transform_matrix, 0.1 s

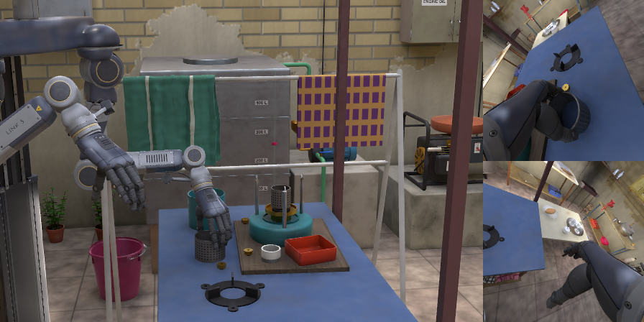R 463 -204 331, 0 0 -100, 100 0 0, 96, tips 15 -12 123, 21 106 124, 4 106 125, -13 107 122, -28 104 102. L 378 280 58, -1 -1 -100, -87 50 0, 85, tips 15 2 124, 21 -101 126, 4 -96 125, -12 -94 122, -27 -94 107. Base. Camera 1268 -1162 735, -46 85 -26, 88 48 -1
right matrix: 0.000 1.000 -0.002 0.463 1.000 0.000 0.001 -0.204 0.001 -0.002 -1.000 0.331; gripper: 0.096; thumb: 0.015 -0.012 0.123; index: 0.021 0.106 0.124; middle: 0.004 0.106 0.125; ring: -0.013 0.107 0.122; little: -0.028 0.104 0.102
left matrix: -0.498 -0.867 -0.010 0.378 -0.867 0.498 -0.012 0.280 0.015 0.003 -1.000 0.058; gripper: 0.085; thumb: 0.015 0.002 0.124; index: 0.021 -0.101 0.126; middle: 0.004 -0.096 0.125; ring: -0.012 -0.094 0.122; little: -0.027 -0.094 0.107
base: 0.000 0.000 0.000

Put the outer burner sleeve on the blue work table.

right matrix: 0.000 1.000 -0.001 0.463 1.000 0.000 0.000 -0.204 0.000 -0.001 -1.000 0.331
left matrix: -0.498 -0.867 -0.009 0.378 -0.867 0.498 -0.011 0.281 0.014 0.003 -1.000 0.058; gripper: 0.086; thumb: 0.015 0.004 0.124; index: 0.021 -0.103 0.125; middle: 0.004 -0.098 0.125; ring: -0.012 -0.097 0.122; little: -0.027 -0.096 0.106
